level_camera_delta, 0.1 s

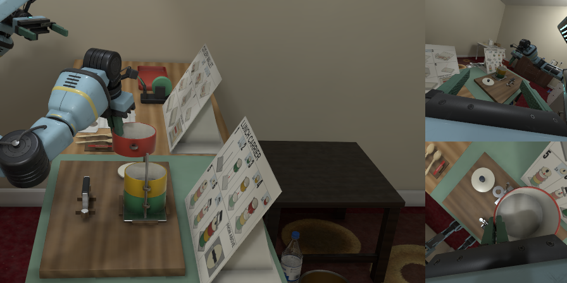R -196 651 1486, 14 95 29, 90 0 -44, 4. L -479 532 1944, 75 7 -66, -66 -5 -75, 110. Base. Camera 883, 3 41 91, 100 -8 0

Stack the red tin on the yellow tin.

R505500500500499500496 L500500500 B500500500
